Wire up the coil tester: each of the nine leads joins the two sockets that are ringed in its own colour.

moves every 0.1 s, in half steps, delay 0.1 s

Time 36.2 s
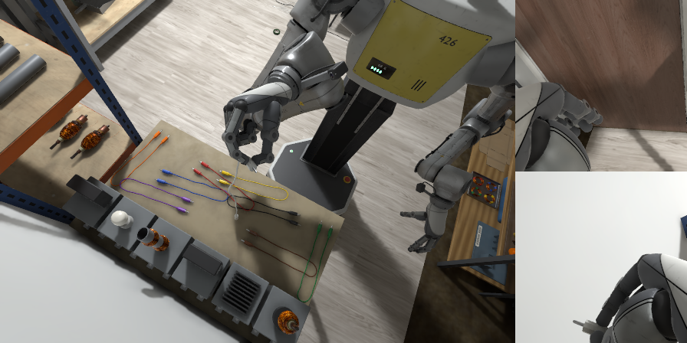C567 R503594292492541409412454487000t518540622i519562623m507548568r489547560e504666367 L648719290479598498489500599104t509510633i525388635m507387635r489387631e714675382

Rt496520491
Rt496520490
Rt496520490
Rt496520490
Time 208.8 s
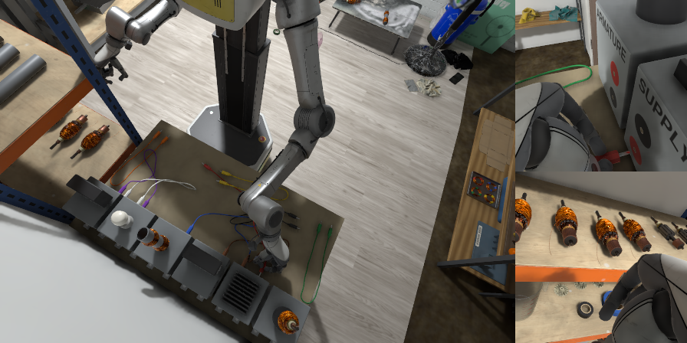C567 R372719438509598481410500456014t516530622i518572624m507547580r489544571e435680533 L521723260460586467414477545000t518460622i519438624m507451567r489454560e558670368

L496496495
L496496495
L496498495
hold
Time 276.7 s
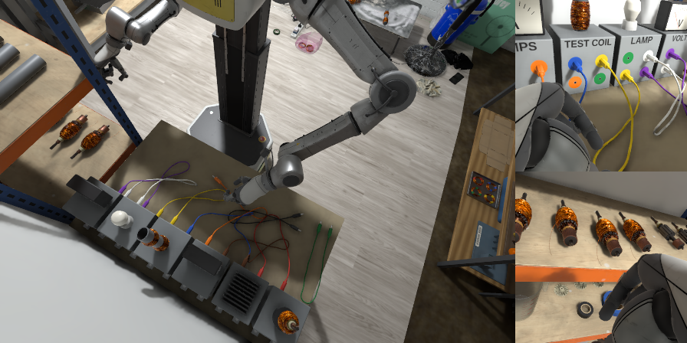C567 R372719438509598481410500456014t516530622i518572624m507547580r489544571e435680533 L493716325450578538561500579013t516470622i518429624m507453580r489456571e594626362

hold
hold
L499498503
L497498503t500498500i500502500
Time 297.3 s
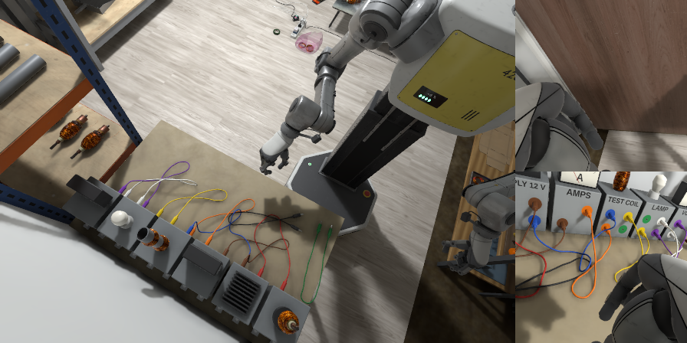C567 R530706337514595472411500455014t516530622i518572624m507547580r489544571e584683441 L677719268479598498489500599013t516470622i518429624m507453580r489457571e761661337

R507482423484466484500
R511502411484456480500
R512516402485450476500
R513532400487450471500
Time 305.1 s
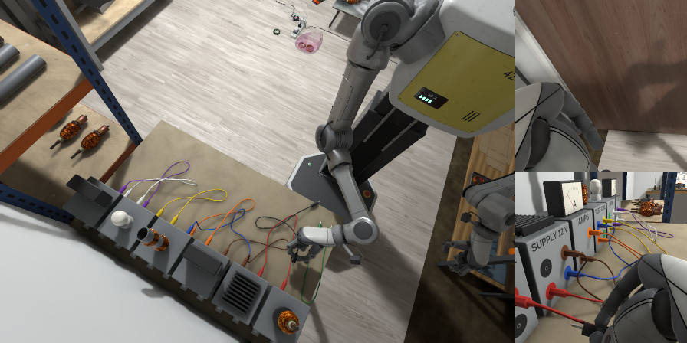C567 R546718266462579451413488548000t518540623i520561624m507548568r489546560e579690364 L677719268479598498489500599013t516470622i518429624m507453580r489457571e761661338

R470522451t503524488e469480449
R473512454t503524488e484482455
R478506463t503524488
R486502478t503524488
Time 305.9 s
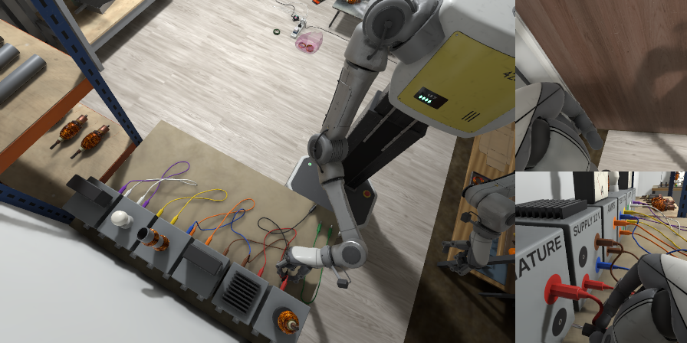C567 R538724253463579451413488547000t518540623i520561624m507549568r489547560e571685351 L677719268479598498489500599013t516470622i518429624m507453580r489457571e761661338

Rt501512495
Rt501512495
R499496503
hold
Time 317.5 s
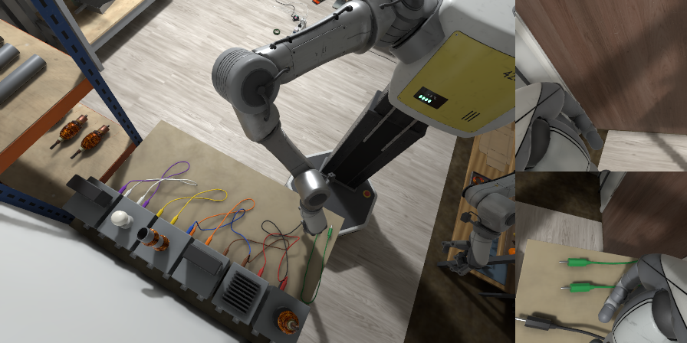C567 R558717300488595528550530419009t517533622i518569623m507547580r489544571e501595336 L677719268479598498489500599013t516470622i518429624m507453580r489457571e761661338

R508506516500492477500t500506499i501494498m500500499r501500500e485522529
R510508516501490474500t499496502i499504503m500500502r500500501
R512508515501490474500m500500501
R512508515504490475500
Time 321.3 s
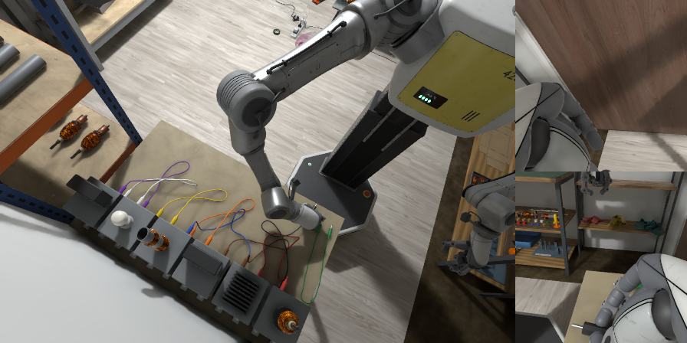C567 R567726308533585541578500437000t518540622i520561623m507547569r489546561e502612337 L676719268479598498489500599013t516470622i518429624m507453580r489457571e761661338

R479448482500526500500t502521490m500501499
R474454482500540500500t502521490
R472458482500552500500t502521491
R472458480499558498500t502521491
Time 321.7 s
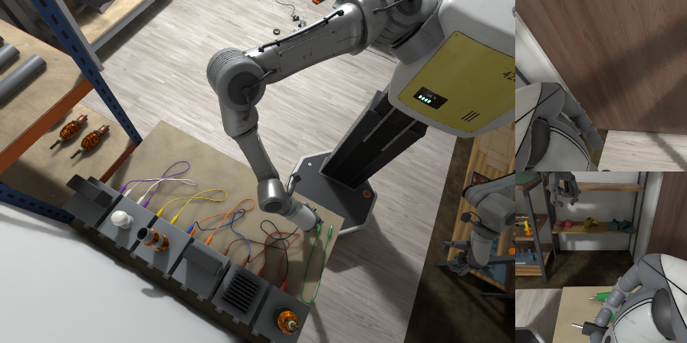C567 R562716304541585534563501422000t518540622i520561623m507548568r489546560e496605345 L677719268479598498489500599013t516470622i518429624m507453580r489457571e761661338

R472462480499560498500t502521491
R472466480498560501500t502521490
R472472482498560501500t502521490
R472476482498560501500t502521490
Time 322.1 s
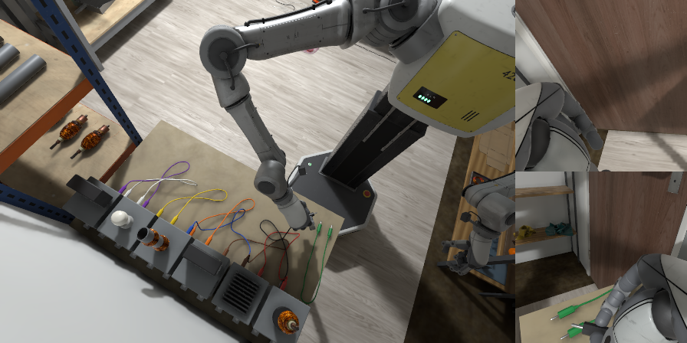C567 R557708299551585514526501403000t518540622i520561623m507548568r489546560e488609369 L676719268479598498489500599013t516470622i518429624m507453580r489457571e761661338

R472484482500562500500t502521491
R472488482498562501500t502521491
R474494482498562501500t502521491
R474498480498562501500t502521490
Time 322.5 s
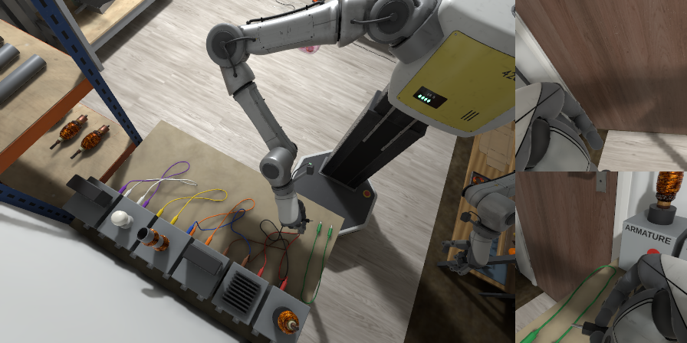C567 R551705294552585493484501401000t518540622i520561623m507548568r489546560e491628393 L676719268479598498489500599013t516470622i518429624m507453580r489457571e761661337

R476502479498562501500t502521490
R476502479498562501500t502521490e553592530
R478500480498562501500t503521490e553586513
R479500478498562501500t503521490e556584497
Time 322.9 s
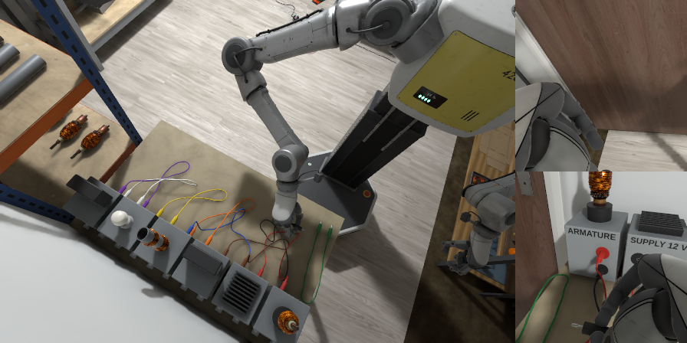C567 R545705289544585472445501417000t518540622i520561623m507548568r489546560e500646404 L676719268479598498489500599013t516470622i518429624m507453580r489457571e761661337

R481502477499562503500t503521490e560582485
R481502477499562503500t503521490e562578472
R481500477501562502500t503521490i503481489
R481500477500562500500t503521490
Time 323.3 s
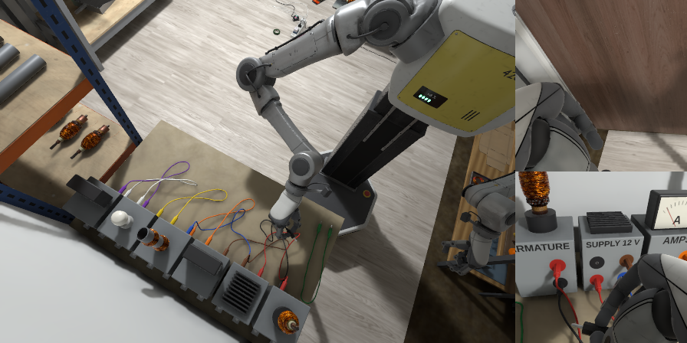C567 R540705283528585455415500447000t518540622i520561623m507548568r489546560e511661402 L676719268479598498489500599013t516470622i518429624m507453580r489457571e761661337

R483502476500562500500t503521490
R483502476501562502500t503521490e569558431
R482502474501562502500t503521490e566548422
R482502473501560502500t503521490e566540417
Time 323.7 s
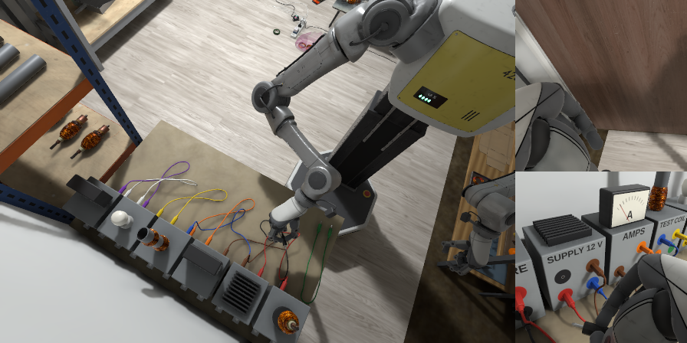C567 R535705278507585448401501487000t518540622i519561623m507548568r489546560e524675391 L676719268479598498489500599013t516470622i518429624m507453580r489457571e761661337

R482502473501560502500t503521490e570532416
R482502473501560502500t503521490e569524412
R482504473501558502500t503521490e563514410
R480508467501554502500t503521490e570512411
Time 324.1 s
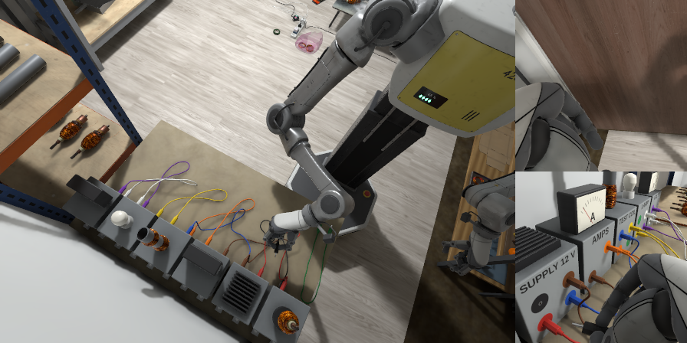C567 R529706273485585450404500529000t518540622i519561623m507548568r489546560e537681375 L677719268479598498489500599013t516470622i518429624m507453580r489457571e761661337

R478518461500542500500t503521490e568508423
R476528456500528500500t503521490
R478528461501514502500t503521490
R484522472t503521490
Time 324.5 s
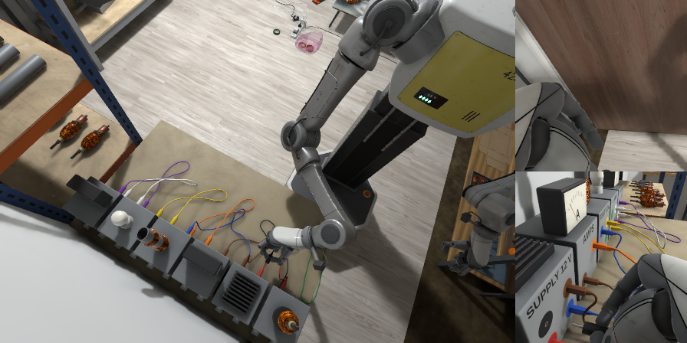C567 R524710264472585456415500553000t518540622i519561623m507548568r489546560e549682360 L677719268479598498489500599013t516470622i518429624m507453580r489457571e761661337

R493512486t503521490
Rt503521490
Rt503521490
Rt503521490
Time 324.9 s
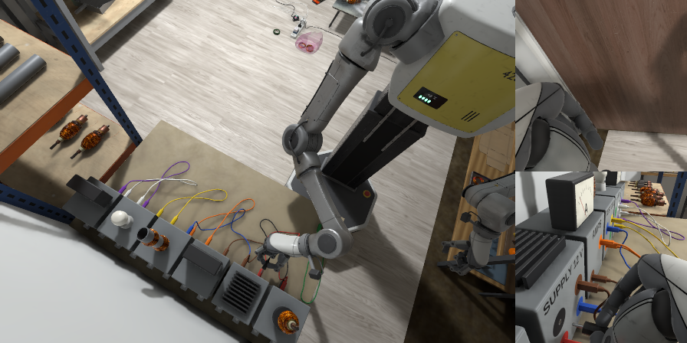C567 R522712262471585456415499553000t518540622i519561623m507548568r489546560e550681355 L677719268479598498489500599013t516470622i518429624m507453580r489457571e761661338

R499498503499500498500t503521490
R497498497503498497500t503521490
R494496494508496493500t503521490
R495496491510494492500t503521490
R495496491509494495500t503521490
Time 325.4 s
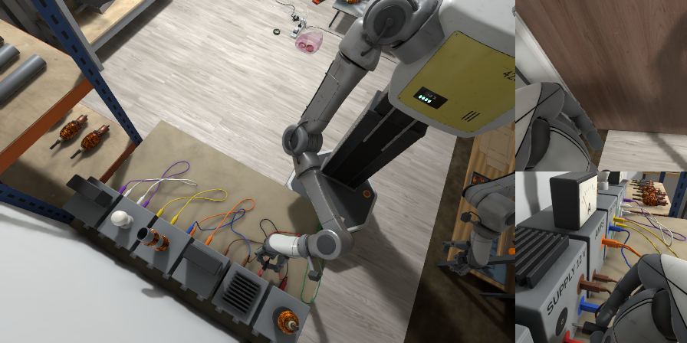C567 R522712261474587458415500552000t518540622i519561623m507548568r489546560e549681354 L677719268479598498489500599013t516470622i518429624m507453580r489457571e761661338

R495498493t503521490
R494498496t503521490
R495498498499500498500t503521490
R495498498t503521490
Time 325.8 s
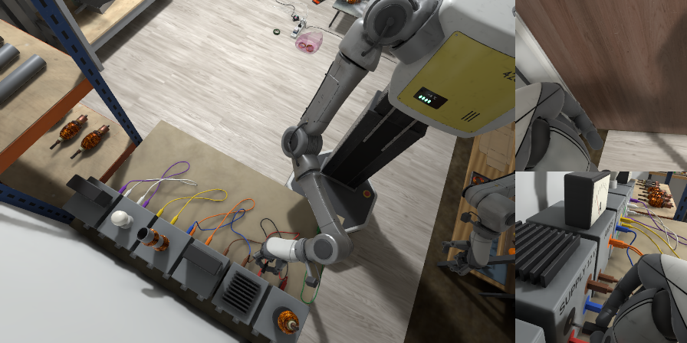C567 R521712259477589461413500550000t518540622i519561623m507548568r489546560e548679352 L677719268479598498489500599013t516470622i518429624m507453580r489457571e761661338

R496498495t503521490
R496498495t503521490
Rt503521490
Rt503521490
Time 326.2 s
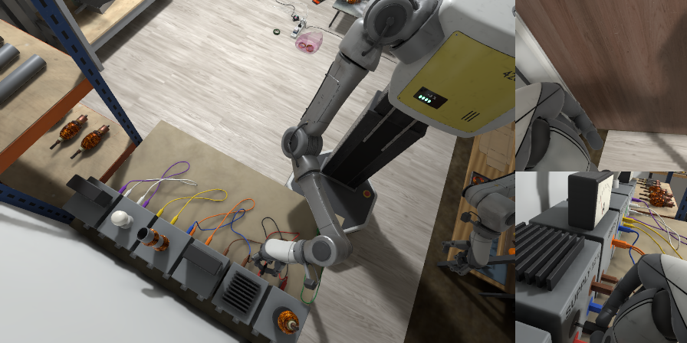C567 R520712258478589461413501550000t518540622i519561623m507548568r489546560e548679351 L677719268479598498489500599013t516470622i518429624m507453580r489457571e761661338

Rt502521490
Rt502521490
Rt503525488i505478487
R497500499t503528486i505475484
R496500495t504528485i506474483
R495498493t504529485
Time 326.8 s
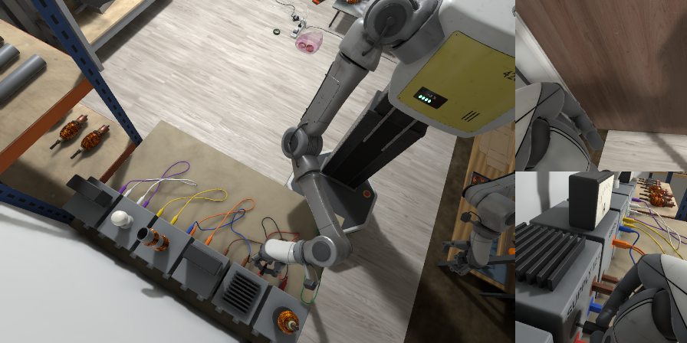C567 R520712257478589461413501550000t518540622i519561623m507548568r489546560e548678351 L677719268479598498489500599013t516470622i518429624m507453580r489457571e761661337

R493498492t504529485
R492498490t504529485
R492498488t504529484
R491498486t504529484
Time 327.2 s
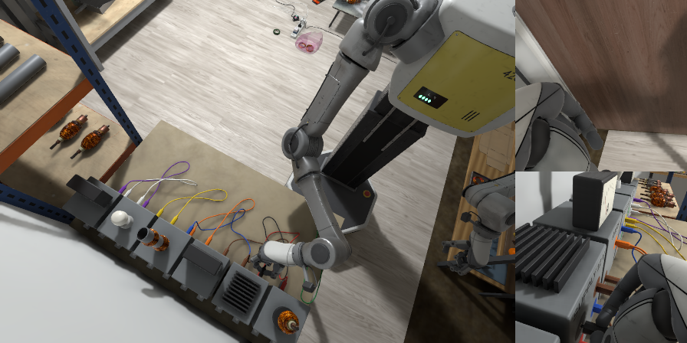C567 R519712256478589461414501550000t518540622i519561623m507548568r489546560e548678349 L677719268479598498489500599013t516470622i518429624m507453580r489457571e761661337

R490498484t504529484
R491498486t504529484
Rt503528486i506473482
Rt503528486
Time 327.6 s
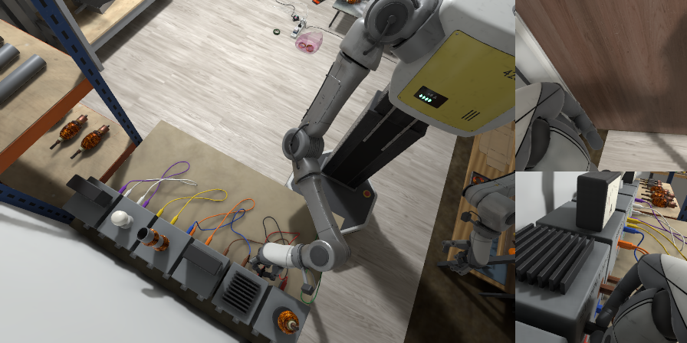C567 R519712255478589461414501550000t518540622i519561623m507548568r489546560e548677348 L677719268479598498489500599013t516470622i518429624m507453580r489457571e761661337

Rt503528486
R494498489t502522490i504479487
R496498495t501508497i502492496
R498498501t500499500i500500501
Ri499501500
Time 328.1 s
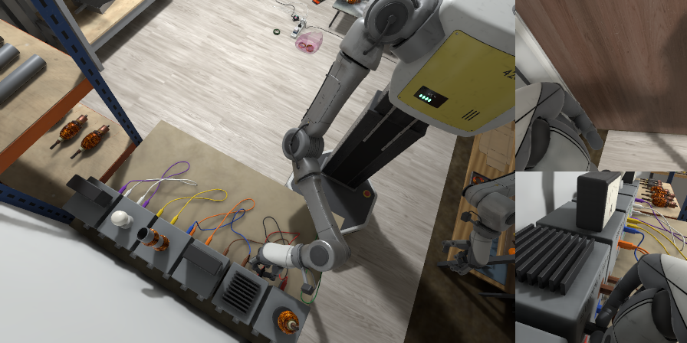C567 R519712255478589461414501550000t518540622i520561623m507548568r489546560e548677348 L677719268479598498489500599013t516470622i518429624m507453580r489457571e761661337

R499500503t500499500
Rt500499500i500501499
Rt500497500i500502500
R501498504t499493500i499507500m500499504r500499503
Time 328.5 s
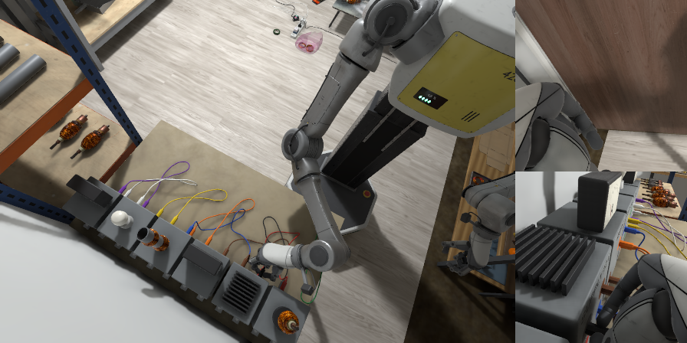C567 R518712255478589461413501550002t518538622i519563623m507548568r489546560e548677349 L677719267479598498489500599013t516470622i518429624m507453580r489457571e761661337

R501494504t499492500i499510500m500499506r500499506e493496498
R503482509t499495500i499506500m500500506
R506468517m500500507r500499506
R513452531m500500506r500499505
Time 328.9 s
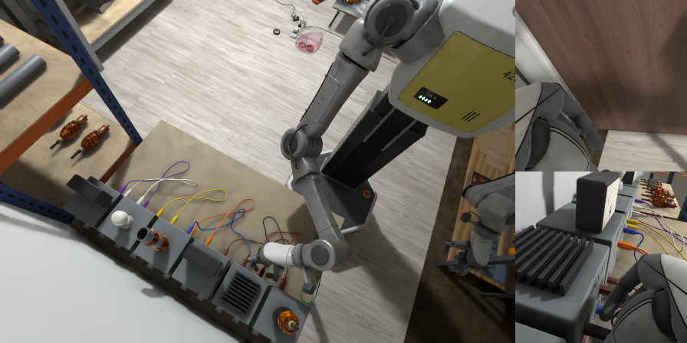C567 R519711256478589461413501550013t516530622i518572623m507547573r489545565e547677349 L677719268479598498489500599013t516470622i518429624m507453580r489457571e761661338

R521440541499498498500m500499505r500498505
R529446547501482496500m500500502
R532458548502464495500m500500501e468510560
R529476541502450493500m500500501e455506571
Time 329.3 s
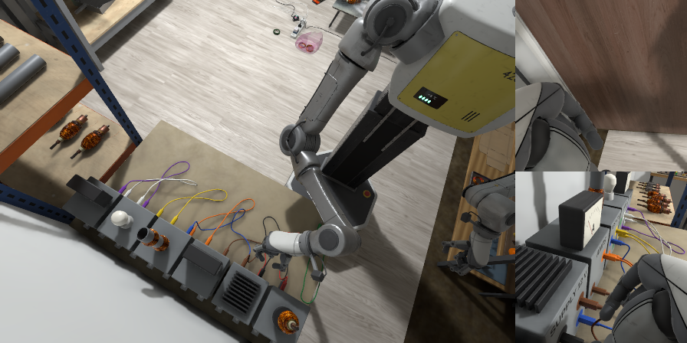C567 R523700263481589459411502546013t516530622i518572623m507547579r489543571e546679354 L677719268479598498489500599013t516470622i518429624m507453580r489457571e761661338

R526488531503442490500e451500572
R524498525503440490500e452496568
R524500521503440490500e451490564
R524500519505440490500e449484559
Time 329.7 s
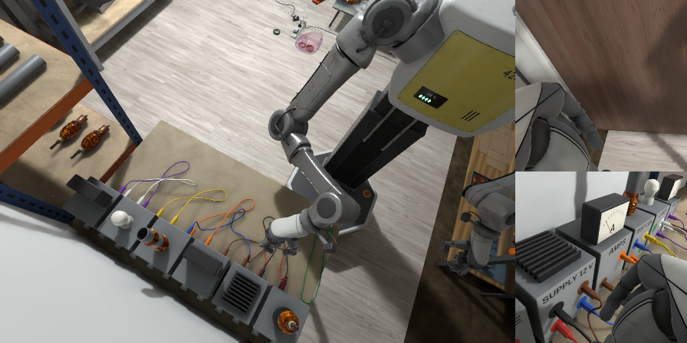C567 R530697269502591458401506510013t516530622i518572623m507547580r489543571e537680369 L676719268479598498489500599013t516470622i518429624m507453580r489457571e761661338

R524498519506438492500e447478553
R523498517504438492500e446472547
R522500514504438492500e446468540
R520500510504438492500e447462531
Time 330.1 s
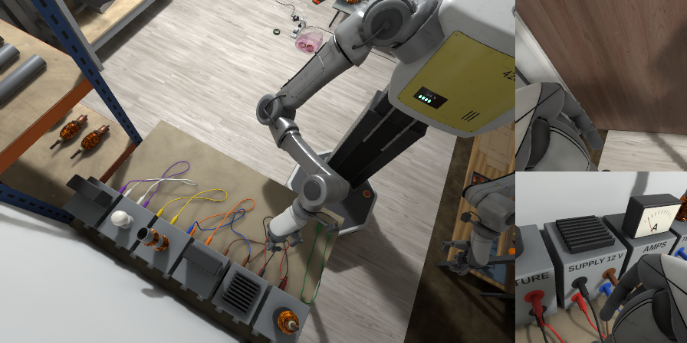C567 R536697273523591467406512468013t516530622i518572623m507547580r489543571e527676380 L677719268479598498489500599013t516470622i518429624m507453580r489457571e761661337

R521500505502438495500e447458523
R520498503502440495500
R518498502502440495500
R517496500502438493500
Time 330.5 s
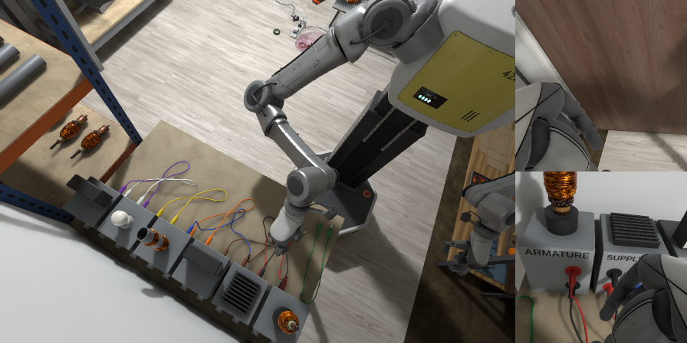C567 R541698275537591482428516432013t516530622i518572623m507547580r489543571e516668385 L676719268479598498489500599013t516470622i518429624m507453580r489457571e761661337

R516498498502438493500
R518498498502440495500
R518498498502440495500
R520498497502438495500
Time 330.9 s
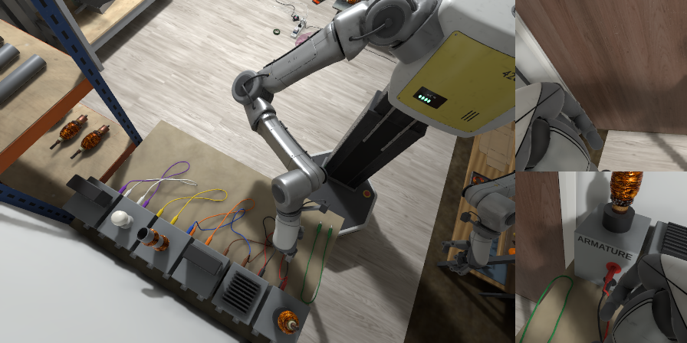C567 R545698275544590502464520409013t516530622i518572623m507547580r489543571e507658383 L676719268479598498489500599013t516470622i518429624m507453580r489457571e761661337

R521500499502438495500
R523502500500440494500
R524506502497440492500
R525512504497440491500
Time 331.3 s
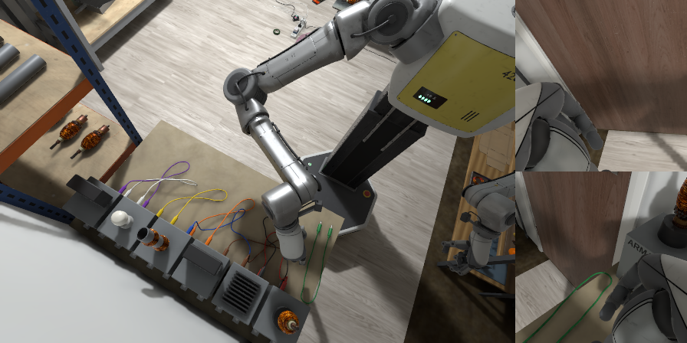C567 R550698276541588522506522403013t516530622i518572623m507547580r489543571e502649375 L676719268479598498489500599013t516470622i518429624m507453580r489457571e761661337

R525518506496440489500
R526524508495442485500
R526526508495442480500
R527528510497442480500
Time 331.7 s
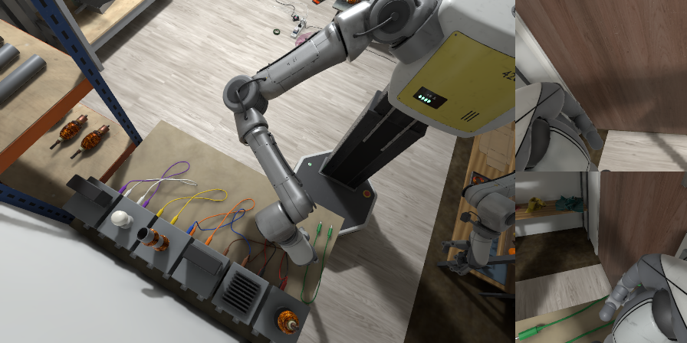C567 R555702277536586536547517413013t516530622i518572623m507547580r489543571e503647365 L676719268479598498489500599013t516470622i518429624m507453580r489457571e761661338

R527528510499444479500
R527528510502446480500
R527528511502448482500
R526534512504454486500
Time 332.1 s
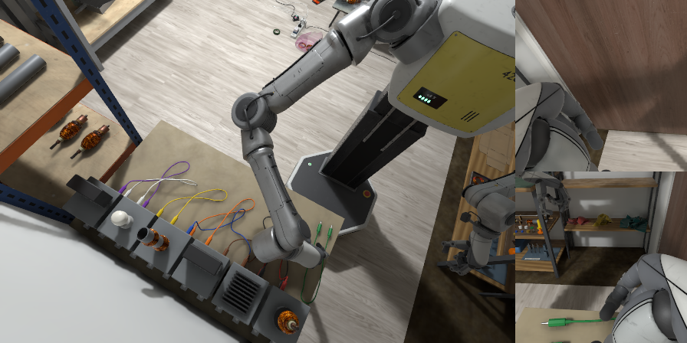C567 R560708280531582549579506439013t516530622i518572623m507547580r489543571e510650353 L676719268479598498489500599013t516470622i518429624m507453580r489457571e761661338

R521540516502462489500
R514540516502476493500
R510534516
R503518509
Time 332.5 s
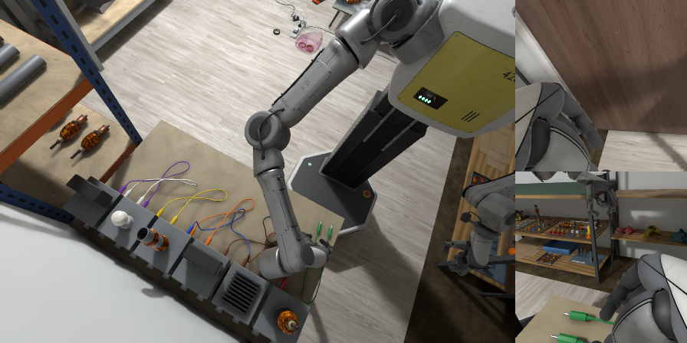C567 R564716282524578558592499462013t516530622i518572623m507547580r489543571e519653343 L677719268479598498489500599013t516470622i518429624m507453580r489457571e761661338

R500506506
hold
hold
R509504514500498500500t500501500i500499500
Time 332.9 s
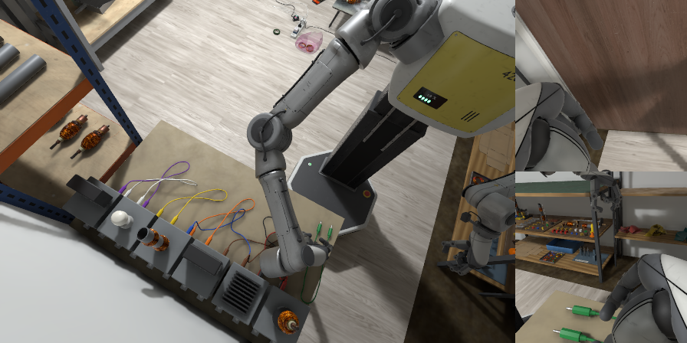C567 R565718284524578558593499463013t516530622i518572623m507547580r489543571e520654343 L677719268479598498489500599013t516470622i518429624m507453580r489457571e761661338

R520510527t501504500i501495500
R531518540t500506499i501493498m500500499r500500499
R535524545501500502500t500500501i500499500m500501500r501500500
R528532537t500501500i500499500
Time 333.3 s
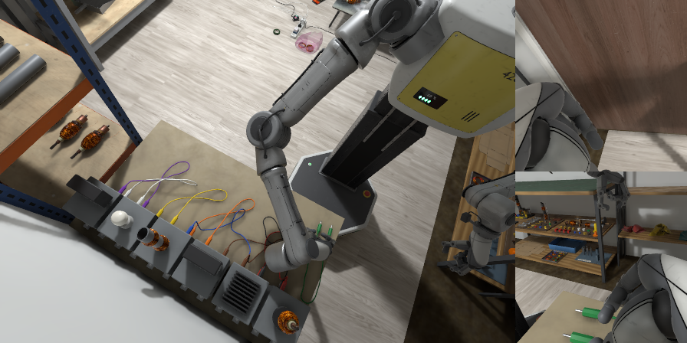C567 R569721289523578558593500464006t517534622i519567623m507547580r489543571e520657347 L677719268479598498489500599013t516470622i518429624m507453580r489457571e761661338

R516534520t500508498i501492498m500500499r500500499
R505532509t500501500i500500501m500500501r500500501
R499528504t500505499i500496499m500499500r499500500
R499516504t499496501i499504501m500500501r500500501
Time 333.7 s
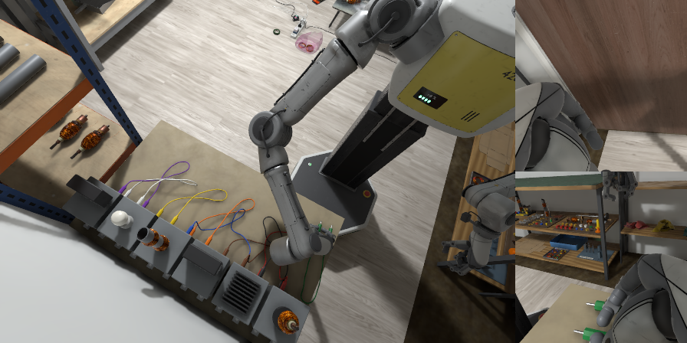C567 R572728293523578559593500464002t518537621i519564623m507547580r489543571e521660350 L677719268479598498489500599013t516470622i518429624m507453580r489457571e761661338

hold
hold
Ri500501501
hold
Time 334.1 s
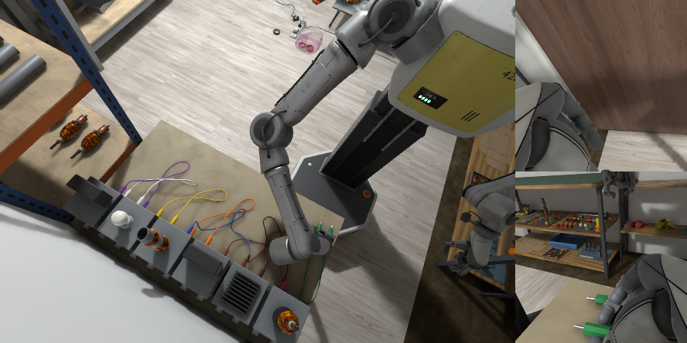C567 R572730293523578559593500464006t517535622i518567623m507547580r489543571e522661350 L677719268479598498489500599013t516470622i518429624m507453580r489457571e761661338

hold
hold
Rt500501500i500498500
Rt501504500i501495500
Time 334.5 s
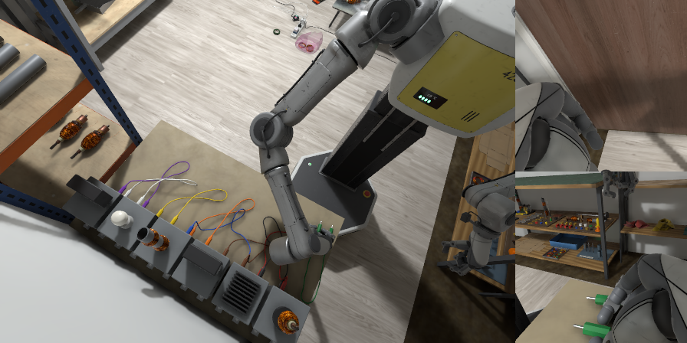C567 R572730293523578559593500464006t517534622i519567624m507547580r489543571e522661350 L677719268479598498489500599013t516470622i518429624m507453580r489457571e761661338

hold
Rt501504501i501495500
Rt499500500i500499499
Rt501508497i501492495m500500499r500500499
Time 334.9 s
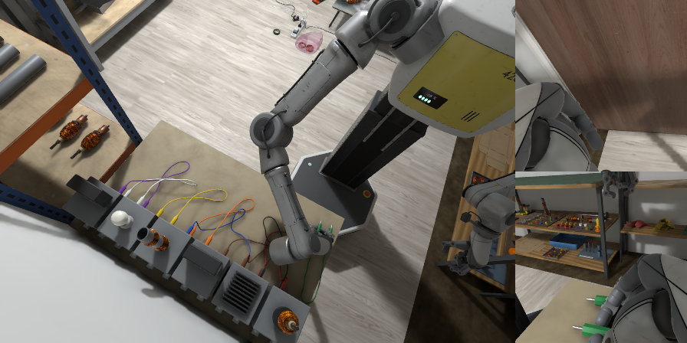C567 R572730293523578559593500464001t517537623i519563625m507547580r489543571e522661350 L677719268479598498489500599013t516470622i518429624m507453580r489457571e761661338

Rt502516493i503484491m500500496r500500497
Rt502522490i504480488
Rt502520491m500500496r500500497
Rt502521491i499481489m500500497r500500497
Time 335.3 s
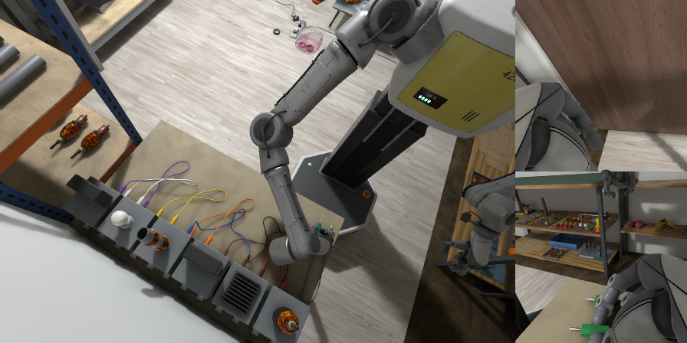C567 R572730293523578559593500464000t518539622i522560623m507547576r489543569e522661350 L677719268479598498489500599013t516470622i518429624m507453580r489457571e761661338

Rt502521491m500500497r500500497
Rt502516494i503486493m500500497r500500497
Rt501510496i501491496m500500497r500501497
Rt501509497i499492497m500500497r500501497
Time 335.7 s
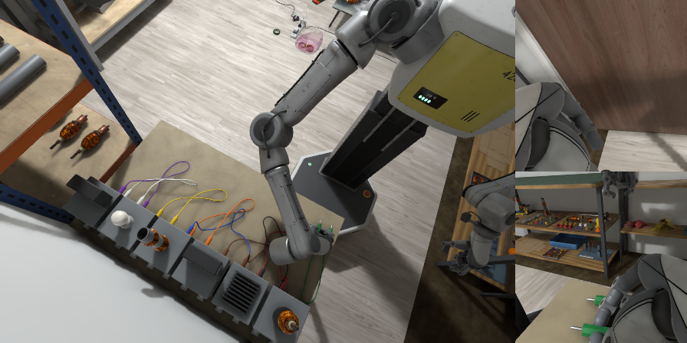C567 R572730293523578559593500464000t518539622i523560623m507547573r489543565e522661350 L677719268479598498489500599013t516470622i518429624m507453580r489457571e761661338

Rm500500497r500501497
Ri500491496m500500497
R500496500t501510496i502490495m500501498r500501498
R496484495t501511496
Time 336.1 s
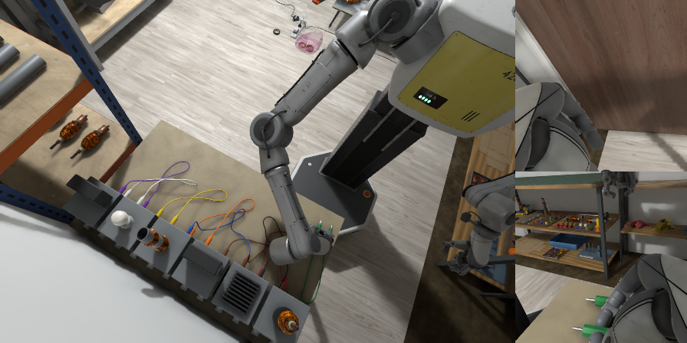C567 R572729293523578559593500464000t518539622i519561624m507547569r489544562e522661350 L677719268479598498489500599013t516470622i518429624m507453580r489457571e761661338

R495468491t501511496m500501499r500502499
R490452489500504500500t501511495i502489494e480476497
R484442491499510498500t501512495
R470434500496524499500t501512495i502488494
